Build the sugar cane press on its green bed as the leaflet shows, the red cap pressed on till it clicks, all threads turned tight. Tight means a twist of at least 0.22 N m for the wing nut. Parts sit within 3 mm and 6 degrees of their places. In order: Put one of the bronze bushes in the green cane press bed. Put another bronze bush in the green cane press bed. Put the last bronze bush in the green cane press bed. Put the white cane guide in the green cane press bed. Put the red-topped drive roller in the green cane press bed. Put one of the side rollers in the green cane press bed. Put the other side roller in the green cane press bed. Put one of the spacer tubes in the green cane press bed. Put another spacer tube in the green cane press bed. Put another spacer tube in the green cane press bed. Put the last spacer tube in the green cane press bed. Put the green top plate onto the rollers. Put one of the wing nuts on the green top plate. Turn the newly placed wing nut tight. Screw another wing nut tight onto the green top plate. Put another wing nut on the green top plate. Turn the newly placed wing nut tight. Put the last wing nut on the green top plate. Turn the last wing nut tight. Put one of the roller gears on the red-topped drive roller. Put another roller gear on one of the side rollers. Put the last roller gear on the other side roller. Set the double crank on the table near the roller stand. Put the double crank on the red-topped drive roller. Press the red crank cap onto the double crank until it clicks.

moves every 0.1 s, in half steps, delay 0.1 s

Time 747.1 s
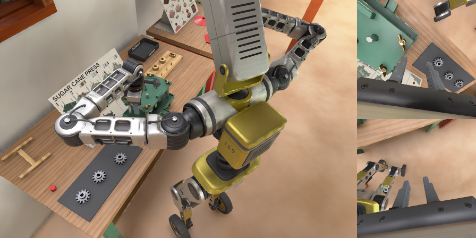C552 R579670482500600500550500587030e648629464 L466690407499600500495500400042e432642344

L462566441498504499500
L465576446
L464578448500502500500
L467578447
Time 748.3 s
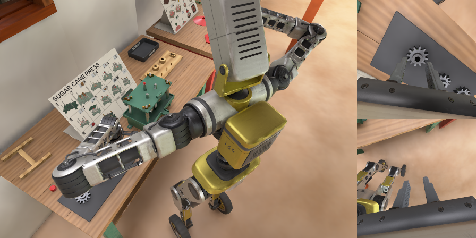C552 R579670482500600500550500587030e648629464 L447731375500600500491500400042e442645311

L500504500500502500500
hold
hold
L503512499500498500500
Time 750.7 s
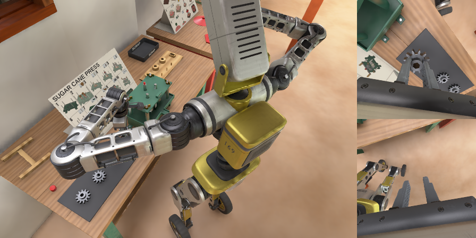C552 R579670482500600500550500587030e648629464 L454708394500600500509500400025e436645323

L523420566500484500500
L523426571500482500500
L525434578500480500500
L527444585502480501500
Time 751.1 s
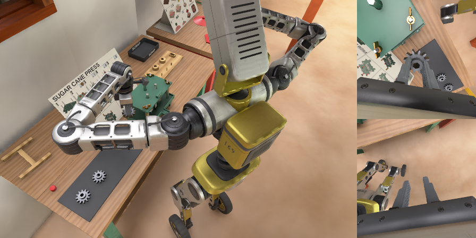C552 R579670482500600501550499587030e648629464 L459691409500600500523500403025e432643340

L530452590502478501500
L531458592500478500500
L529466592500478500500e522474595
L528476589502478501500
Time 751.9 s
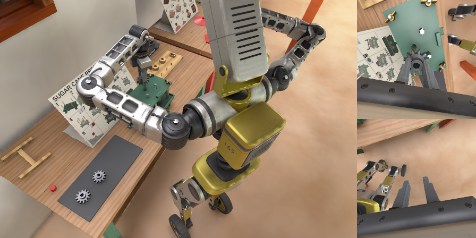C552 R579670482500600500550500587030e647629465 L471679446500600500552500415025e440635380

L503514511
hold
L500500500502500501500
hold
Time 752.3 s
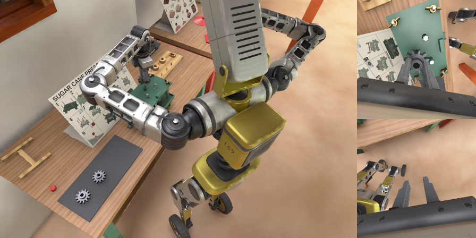C552 R579670482500600500550500587030e647629464 L471682448500600500553500415025e441637383

hold
L500502500
L500506500499500502500
L498510499
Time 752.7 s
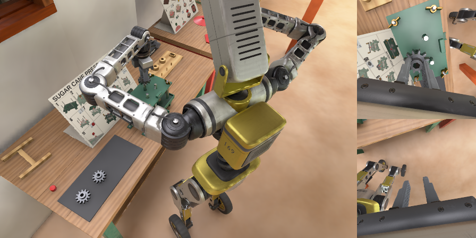C552 R579670482500600500550500587030e648629464 L471682448500600500554500416025e441637383

L500510500
L500508500
L500508500
L500510500
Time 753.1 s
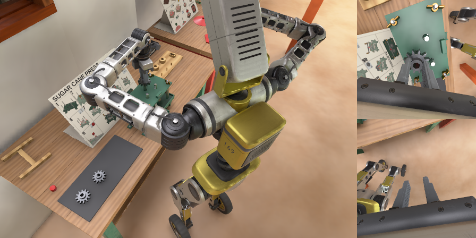C552 R579670482500600500550500587030e648629464 L471685448499600500554500416025e441638383

L500510500
L500508500
L501508498
L501510498
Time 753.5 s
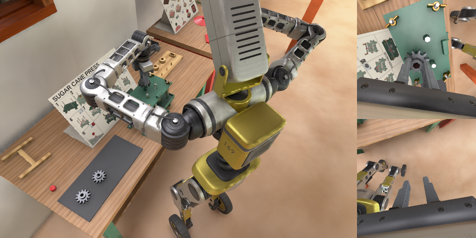C552 R579670482500600500550500587030e648629464 L471687448499600500554501416025e441639383

L500510500
L500508500
L500508500
L500508500
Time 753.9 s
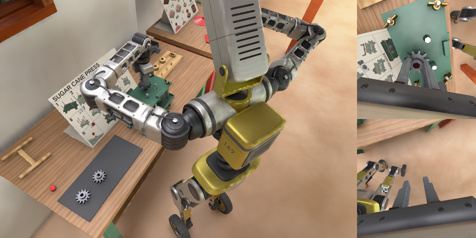C552 R579670482500600500550500587030e648629464 L471689448499600500554500416025e441640383

L500508500
L500510500
L500510500
L500508500
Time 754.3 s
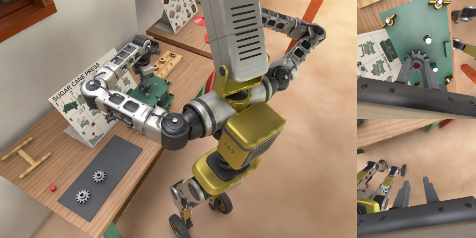C552 R579670482500600500550500587030e648629464 L471692448499600500554501416025e441641383

L500508500
L500510500
L500510500
L500508500
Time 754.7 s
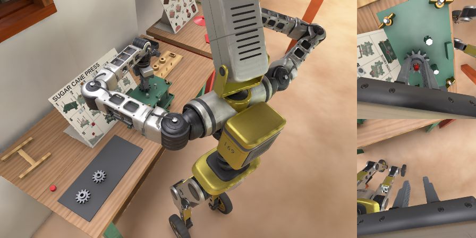C552 R579670482500600500550500587030e648629464 L471694448499600500554500416025e441642383

L500508500
L500510500
L501510498
L501506498
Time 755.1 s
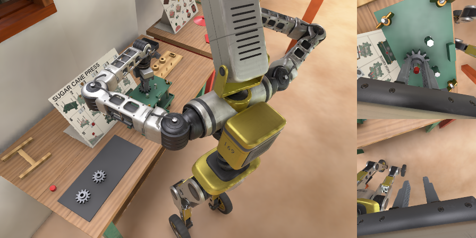C552 R579670482500600500550500587030e648629464 L471696448499600500554501416025e441643383

L501506498
L500498500
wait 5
L500500500500500500510
hold
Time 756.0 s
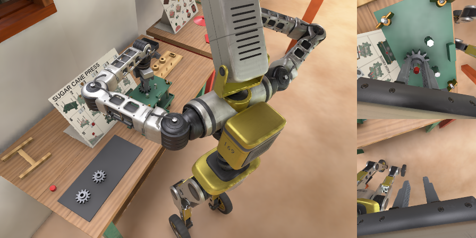C552 R579670482500600500550500587030e648629464 L471696448499600500554501416025e441644383

hold
hold
L501492498
L501474498
L495456490500498500507
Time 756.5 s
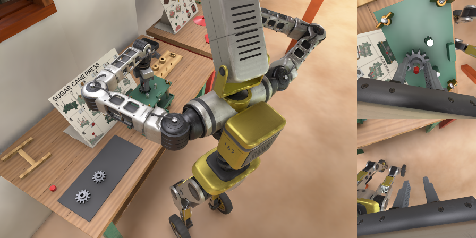C552 R579670482500600500550500587030e648629464 L471696448499600500554500416035e441643383

L484448465500492500500
L473456441500484500500
L463482421498480499500
L460506409498478499500
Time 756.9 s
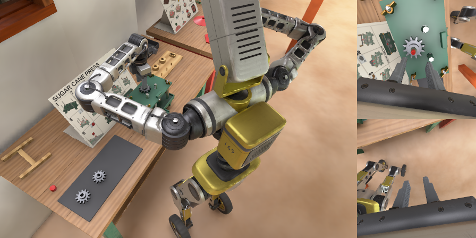C552 R579670482500600500550500587030e648629464 L468686441499600500559501419042e437639376

L459518407500476500500
L459522407500476500500
L458528409498476499500
L461536412498478499500
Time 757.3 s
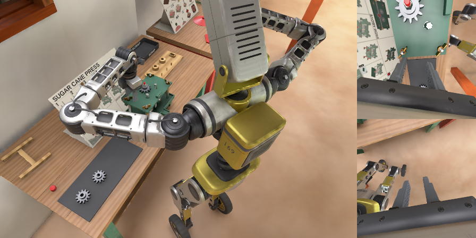C552 R579670482500600500550500587030e648629464 L459688420499600500572501431042e432641354

L462544416500478500500
L462550418500478500500
L464552417498480499500
L464552417498480499500
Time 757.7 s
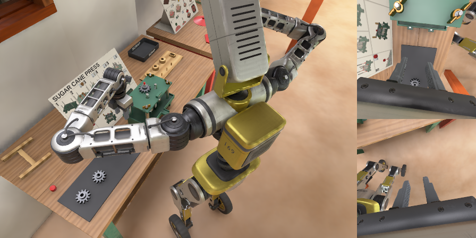C552 R579670482500600500550500587030e648629464 L450698402499600500583501444042e434644331

L463550419500480500500
L463550419500480500500
L463552419500478500500
L462552418500478500500
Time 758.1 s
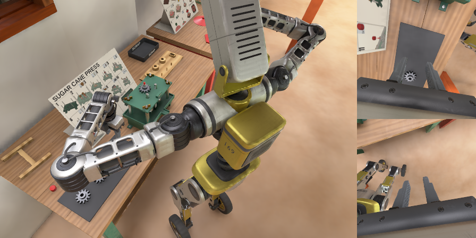C552 R579670482500600500550500587030e648629464 L442709383500600500591500458042e441644312

L462550418500480500500
L463550421500480500500e534488452
L466548424500480500500e531492462
L469544433500482500500
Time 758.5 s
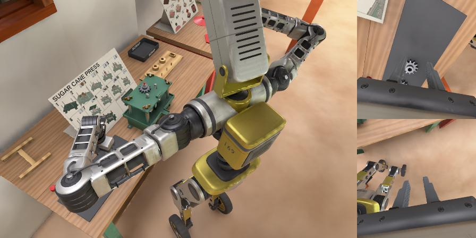C552 R579670482500600500550500587030e648629464 L434721365500600500596500473042e449640300

L477542448500486500500
L485538463499492502500
L492530480499496502500
L496520492
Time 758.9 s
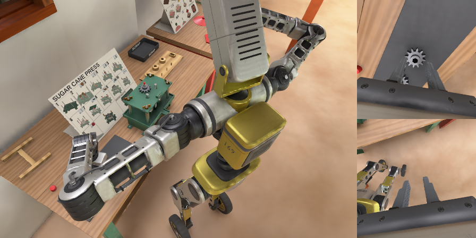C552 R579670482500600500550500587030e648629464 L428730353500600500599500483042e453639296

L499510497
hold
hold
L499512502500498500500
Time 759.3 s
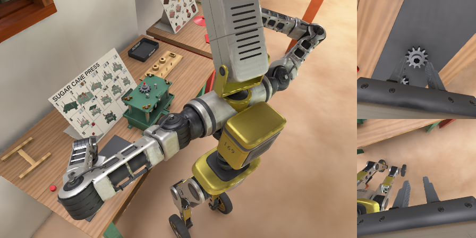C552 R579670482500600500550500587030e648629464 L428733352500600500599500484042e452639296

L499524502
L500526500
L500518500
L502510501
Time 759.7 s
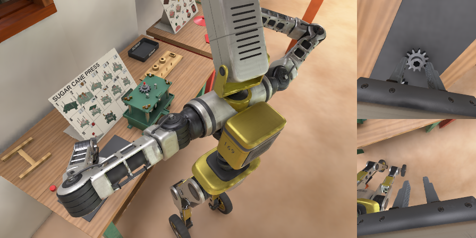C552 R579670482500600500550500587030e648629464 L428737352500600500599500485042e450640298

hold
hold
L500500500501498498460
L500500500501498498460
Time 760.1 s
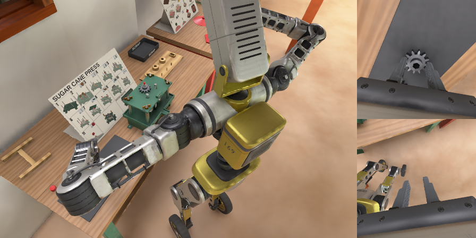C552 R579670482500600500550500587030e648629464 L428738352500600500599500485042e450640299

L500500500500500500475
hold
L500496500
L501480503
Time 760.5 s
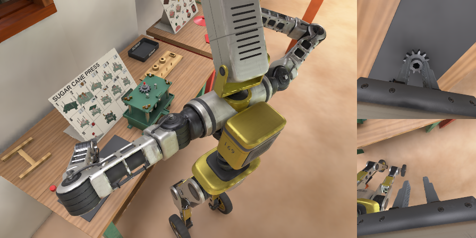C552 R579670482500600500550500587030e648629464 L428738352500600500599500486025e450640299

L505458510500498500500
L519444533500496500500
L530436556500492500500
L538434569500490500500
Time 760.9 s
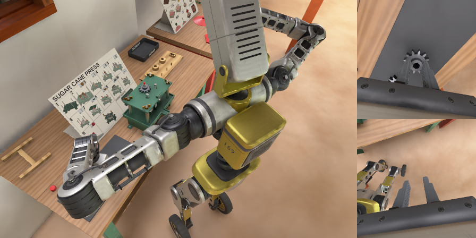C552 R579670482500600500550500587030e648629464 L430731356500600500599500487025e451639297

L542436572500488500500
L542436572500488500500
L542436572500488500500
L541438574500490500500
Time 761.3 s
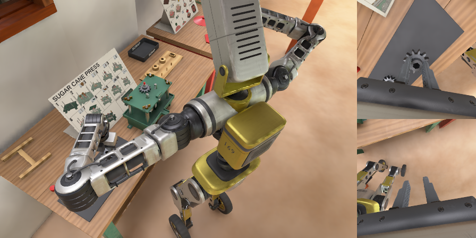C552 R579670482500600500550500587030e648629464 L439716371500600500600500496025e447641302

L541438574501490498500
L542436572501488498500
L542436572500488500500
L542436572500490500500e465492588
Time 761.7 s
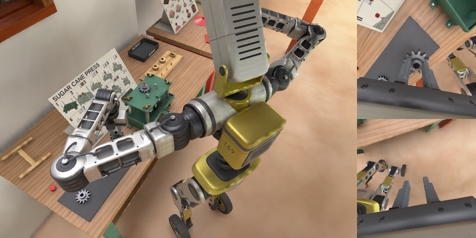C552 R579670482500600501550499587030e647629464 L448702387500600500600500505025e439644316

L541438574500488500500e470484593
L542444577500488500500e481484597
L545454580500488500500e485486604
L548468585500486500500e494486609
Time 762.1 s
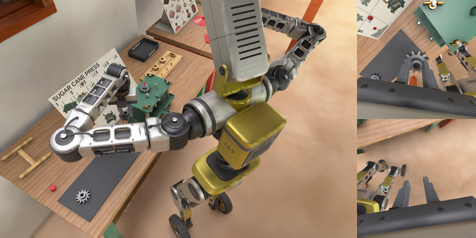C552 R579670482500600500550500587030e648629464 L457689404500600500599500513025e433641336

L551482588500486500500e502490610
L550492586500488500500e510494604
L545498580502488501500e516494592
L539504567503490499500e518498573
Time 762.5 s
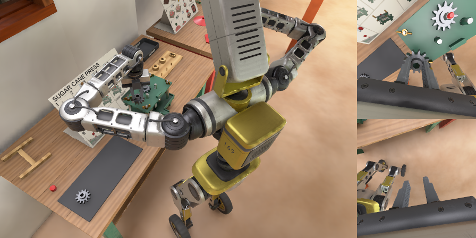C552 R579670482500600501550499587030e647629464 L468684423500600499597500523025e433639361

L529508554503492499500e517502556
L519512533502494501500e512504535
L510516516e505508516
L503510505e504504508
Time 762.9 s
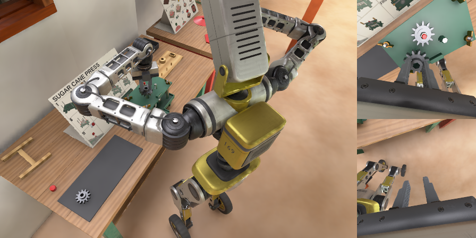C552 R579670482500600500550500587030e648629464 L475686435500600500595500530025e437639374

hold
L500498500
hold
hold
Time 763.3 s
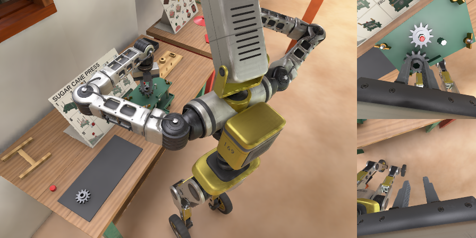C552 R579670482500600500550500587030e647629464 L475688436500600500595500530025e437640375

L500504500
L499508502
L500508500
L500508500
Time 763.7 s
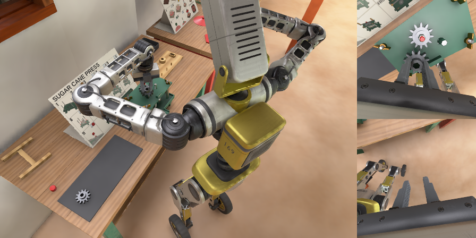C552 R579670482500600500550500587030e647629464 L475689436500600500595500530025e437640375

L500508500
L500508500
L500510500
L500510500
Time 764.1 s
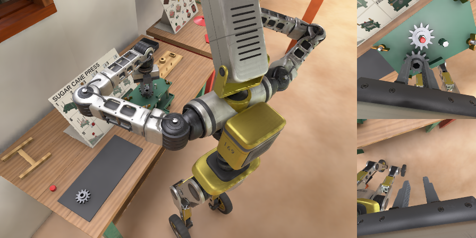C552 R579670482500600500550500587030e647629464 L475691436500600500595500530025e437641375

L500508500
L500508500498500499500
L500510500
L500510500
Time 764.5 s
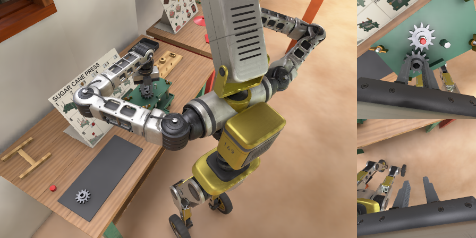C552 R579670482500600500550500587030e647629464 L475693436500600500595500530025e437642375

L500508500
L500508500
L500508500
L500508500
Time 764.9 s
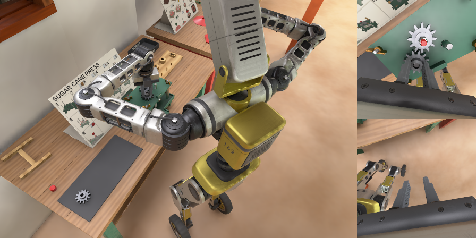C552 R579670482500600500550500587030e647629464 L475696436500600499595500530025e437643375

hold
L500498500
hold
hold
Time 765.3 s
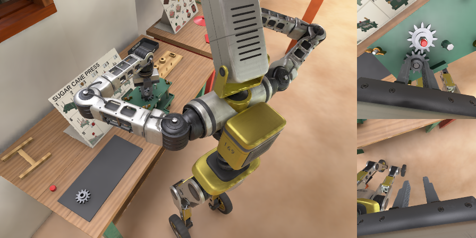C552 R579670482500600500550500587030e647629464 L475696436500600500595500530025e437644375

hold
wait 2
L500500500500500500510
hold
hold
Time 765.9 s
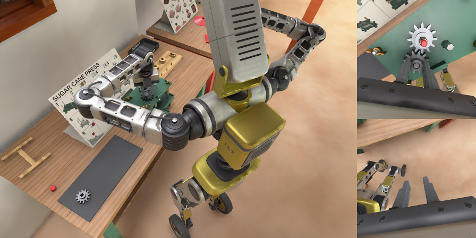C552 R579670482500600500550500587030e647629464 L475696436500600499595500530035e437644375

hold
L501498498
L497482491
L490466480500498500507
L474464451500492500500
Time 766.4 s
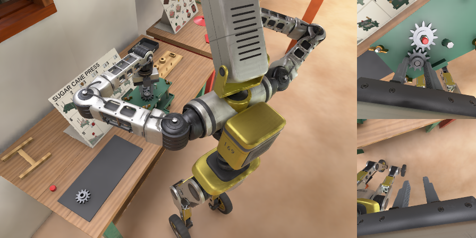C552 R579670482500600500550500587030e647629464 L475693434500600499595500530035e437643374

L457472425500488500500
L449488410500486500500
L447502405500484500500
L447516405500484500500
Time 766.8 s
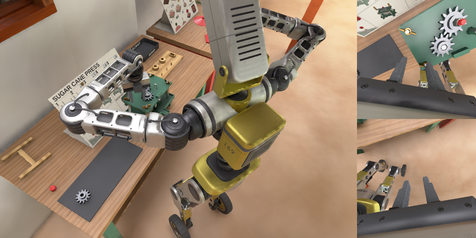C552 R579670482500600500550500587030e647629464 L465689418500600500592500539042e432641357

L448526407498486499500
L449534410498486499500
L451540411500486500500
L451542411500486500500
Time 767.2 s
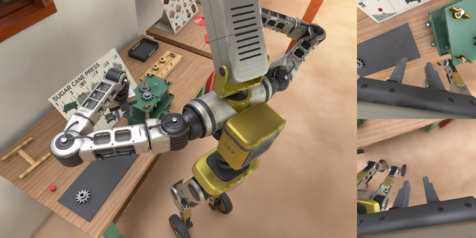C552 R579670482500600500550500587030e648629464 L454695397500600500587500549042e434643331

L451542412500486500500
L451542412499486502500
L451540411497486501500
L451540412498486499500
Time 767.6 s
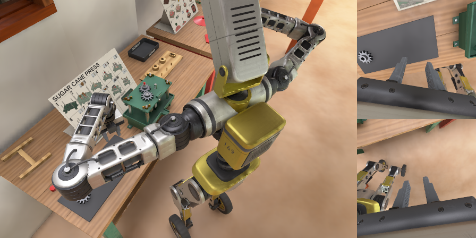C552 R579670482500600500550500587030e648629464 L443704378500600500581500558042e443642308

L451542412500486500500e552490437
L449542412499486502500e549496447
L451542412500486500500e543492459
L451544412500486500500
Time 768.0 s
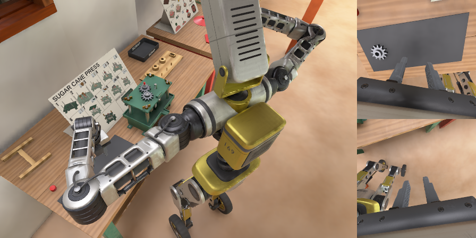C552 R579670482500600500550500587030e647630465 L432714358500600500575500567042e454640294

L453546413499486502500
L453544417499486502500
L456544423500488500500
L464542436500490500500e506504496
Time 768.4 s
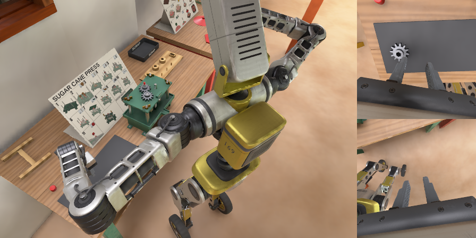C552 R579670482500600500550500587030e648629464 L421724339500600500567500574042e461638289

L474538451499492502500
L485530474
L493524489
L499514497
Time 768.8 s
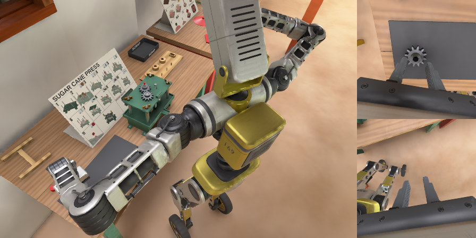C552 R579670482500600500550500587030e647630464 L416732330500600500564500577042e461638288

L500506500
hold
hold
L500512500500498500500
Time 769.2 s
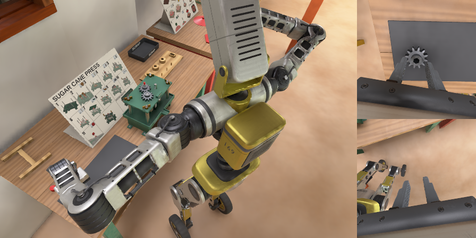C552 R579670482500600500550500587030e647629464 L416733330500600500564500577042e460638289

L500524500
L500526500
L500520500500498500500
L501510498
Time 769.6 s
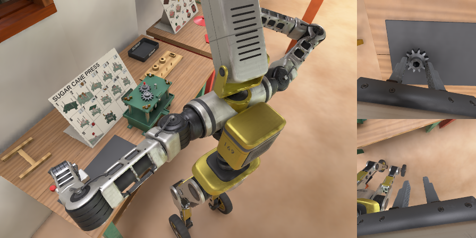C552 R579670482500600500550500587030e647629464 L416738330500600500563500578042e458639291

hold
hold
L500500500500500500460
L500500500500500500460
L500500500500500500463
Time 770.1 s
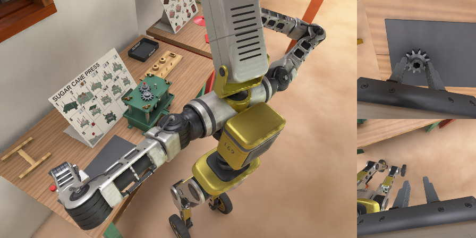C552 R579670482500600500550500587030e647629464 L416738330500600500562500578036e458639291

hold
L501488503
L504468508
L514452528500498500500
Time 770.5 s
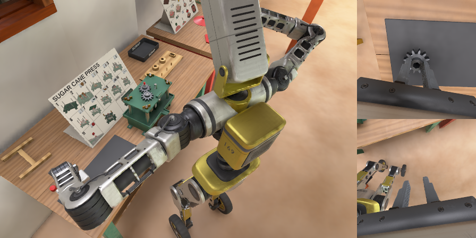C552 R579670482500600500550500587030e647629464 L416738330500600500562500578025e458639291

L531446554500494500500e511500491
L541446574500492500500e503504497
L544446584500490500500e489506509
L547448587501490498500e480506517
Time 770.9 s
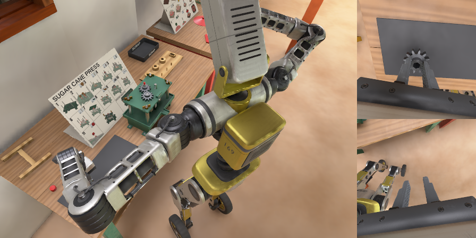C552 R579670482500600500550500587030e647630465 L422726341500600500559500580025e460639289

L547450587503492499500
L548450585500492500500
L546448584500490500500
L546450584501490498500
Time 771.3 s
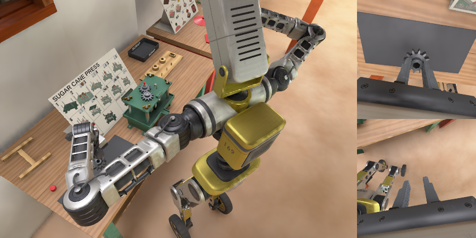C552 R579670482500600500550500587030e647630465 L433715360500600500554500584025e454640294

L548450585501490498500
L546450584500492500500
L545448586500492500500
L547448587500490500500
